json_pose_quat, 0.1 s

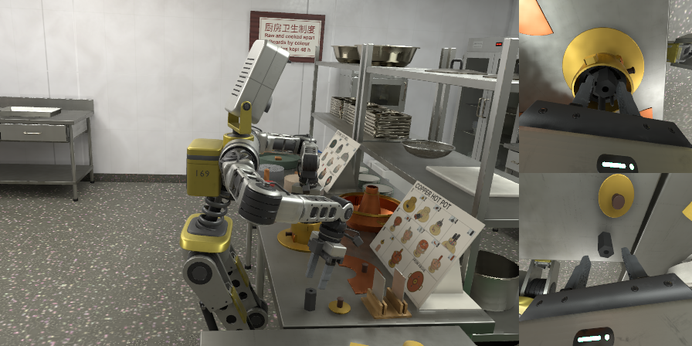R 286 -354 89, -23 -10 -97, 41 -91 0, 56. L 297 83 104, 0 0 -100, -91 41 0, 42. Base. Camera 110 -1441 690, 0 96 -27, 100 1 5
{"right": {"position": [0.286, -0.354, 0.089], "rotation": [0.026, 0.969, 0.211, -0.126], "gripper": 0.056}, "left": {"position": [0.297, 0.083, 0.104], "rotation": [0.000, -0.544, 0.839, 0.003], "gripper": 0.042}, "base": [0.000, 0.000, 0.000]}

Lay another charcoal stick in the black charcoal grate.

{"right": {"position": [0.281, -0.357, 0.075]}, "left": {"position": [0.297, 0.084, 0.128], "rotation": [0.001, -0.544, 0.839, 0.002]}}
